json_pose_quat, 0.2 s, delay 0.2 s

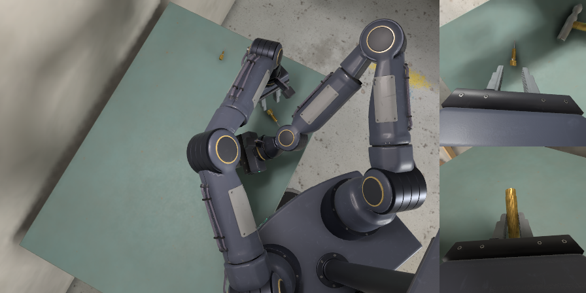R 380 52 68, 34 76 -56, 91 -41 0, 22. L 443 -174 65, -28 2 -96, 8 100 0, 36. Base. Camera 216 189 1212, 18 -14 -97, -61 -79 0
{"right": {"position": [0.380, 0.052, 0.068], "rotation": [0.256, -0.742, -0.481, -0.392], "gripper": 0.022}, "left": {"position": [0.443, -0.174, 0.065], "rotation": [0.143, -0.041, -0.989, -0.004], "gripper": 0.036}, "base": [0.000, 0.000, 0.000]}

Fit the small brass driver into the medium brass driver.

{"right": {"position": [0.380, 0.051, 0.068], "rotation": [0.255, -0.741, -0.481, -0.392], "gripper": 0.000}, "left": {"position": [0.435, -0.172, 0.021], "rotation": [0.143, -0.036, -0.989, -0.006]}}
